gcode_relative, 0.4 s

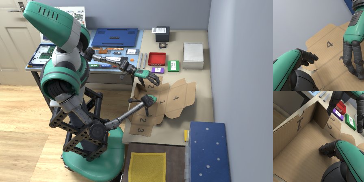R 459 -43 816, 0 2 -100, 14 99 2, 96, tips 16 -8 123, 21 106 124, 4 105 125, -12 106 122, -28 104 102. L 478 95 877, 48 -24 -84, -79 31 -53, 96, tips 14 11 123, 21 -106 124, 4 -106 126, -13 -107 122, -28 -104 102. Base. Camera 505 -1159 2170, -7 68 -73, 100 1 -9

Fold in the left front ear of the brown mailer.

T1 G91 G1 X0.0 Y0.0 Z0.0 A0.0 B0.0 C0.0 S94.3
T1 M100 (middle) 0.1 0.9 0.1
T2 G91 G1 X-19.0 Y-21.3 Z-11.2 A2.9 B2.6 C1.2 S95.8
T2 M100 (thumb) 1.1 0.3 0.3
